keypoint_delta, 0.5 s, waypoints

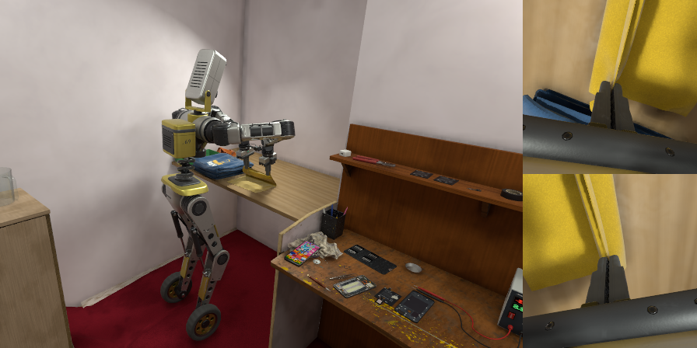R 77 586 1756, 9 98 18, 64 -20 75, 2. L -55 587 1867, 16 98 11, -63 19 -75, 2. Base. Camera 1492, 2 32 95, 100 -6 0

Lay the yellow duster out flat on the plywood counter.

R436517427521495523515493516 L437516425520495524514493516 B500500500
